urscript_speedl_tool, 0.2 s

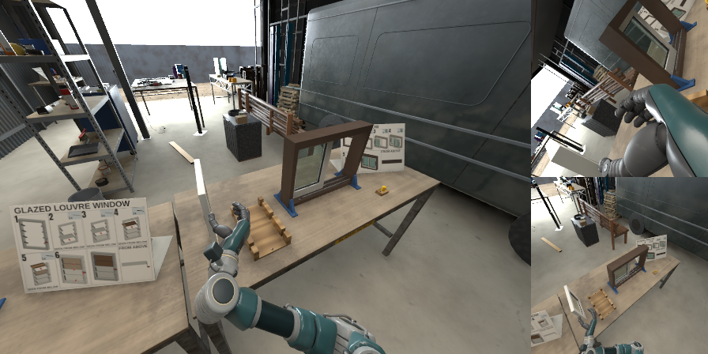R -121 383 368, -57 1 82, 82 3 57, 58, tips 15 10 124, 21 83 125, 4 83 125, -13 84 122, -28 86 109. Base. Head -8 35. Camera 629, 0 57 82, 100 0 0

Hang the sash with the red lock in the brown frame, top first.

speedl(in_tool([-0.042, -0.158, -0.036, -0.65, 0.02, -0.06]), a=5)
rq_move(102)
set_thumb([0.000, 0.000, 0.000])
set_index([0.000, 0.000, 0.000])
set_middle([0.000, 0.000, 0.000])
set_ring([0.000, 0.000, 0.000])
set_little([0.000, 0.000, 0.000])
set_base([0.000, 0.000, 0.00])
set_head([0.00, 0.00])
